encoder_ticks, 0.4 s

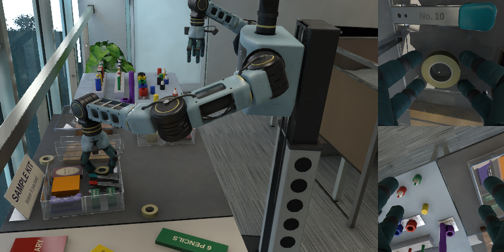R joints 118 107 -89 135 105 -115 -49, 271 -389 1061, 0 0 -100, 17 98 0, 90, tips 19 -53 131, 19 53 131, -19 53 131, -19 -53 131. L joints 68 25 -75 60 -104 90 50, 551 170 821, -13 -3 -99, 95 28 -14, 38, tips 19 27 131, 19 -27 131, -19 -27 131, -19 28 131. Torso joints 683. Base. Camera 253 1159 1451, 2 -91 -42, -100 -4 4
3388,3267,1038,3587,3242,738,1495,90,19,-53,131,19,53,131,-19,53,131,-19,-53,131,2818,2329,1194,2736,862,3067,2617,38,19,27,131,19,-27,131,-19,-27,131,-19,28,131,683,0,0,2048

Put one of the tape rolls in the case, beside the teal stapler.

3387,3266,1038,3587,3242,738,1495,90,19,-53,131,19,53,131,-19,53,131,-19,-54,131,2826,2335,1198,2749,866,3080,2624,39,18,28,131,19,-29,131,-19,-28,131,-19,32,132,683,0,0,2048
